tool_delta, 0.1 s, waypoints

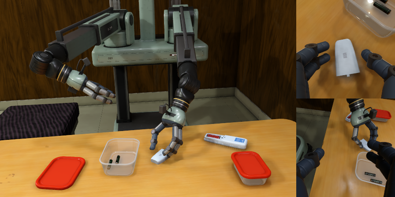R -149 340 908, 85 52 6, 15 -14 -98, 73, tips 0 -46 146, 12 44 147, -12 44 147. L 21 502 811, -45 74 -50, -64 12 76, 54, tips 0 36 146, 12 -35 146, -12 -35 147. Camera 536, -1 37 93, 100 4 0

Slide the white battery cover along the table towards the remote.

R500500500500500500501t500500500i500500500m500500500 L493501511501499499501t500500500i500500500m500500500
